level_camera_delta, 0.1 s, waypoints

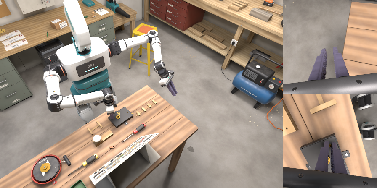R -213 1183 778, 0 100 0, -19 0 98, 7. L 255 1121 949, 50 82 -29, -50 0 -86, 18. Base. Camera 2103, 0 77 64, 100 0 0

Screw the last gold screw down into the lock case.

R501499500500514500493 L500500500500501500500 B500500500
